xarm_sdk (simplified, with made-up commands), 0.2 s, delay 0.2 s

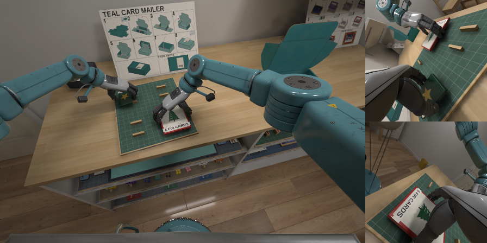R 528 34 34, 0 0 -100, -32 95 0, 96, tips 15 -20 119, 21 113 120, 4 114 121. L 635 251 35, 25 6 -97, -25 97 0, 54, tips 15 -13 124, 21 -82 125, 4 -82 125. Base. Head 0 54. Camera 146 0 539, 58 0 -81, 0 -100 0
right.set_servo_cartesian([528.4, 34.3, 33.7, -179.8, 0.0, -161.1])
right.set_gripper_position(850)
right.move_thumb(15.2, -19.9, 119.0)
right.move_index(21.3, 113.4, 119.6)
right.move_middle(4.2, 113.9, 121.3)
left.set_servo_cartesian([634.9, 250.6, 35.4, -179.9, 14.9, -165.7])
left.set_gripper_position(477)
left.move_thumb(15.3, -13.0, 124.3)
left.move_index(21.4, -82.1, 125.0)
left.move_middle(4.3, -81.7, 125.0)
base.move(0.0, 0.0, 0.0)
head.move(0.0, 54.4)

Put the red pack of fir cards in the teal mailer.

right.set_gripper_position(822)
right.move_thumb(16.2, -10.1, 123.2)
right.move_index(21.3, 113.3, 120.0)
right.move_middle(4.1, 100.6, 124.2)
left.set_gripper_position(349)
left.move_thumb(15.4, -23.1, 123.3)
left.move_index(21.2, -75.6, 124.5)
left.move_middle(4.3, -77.4, 124.4)
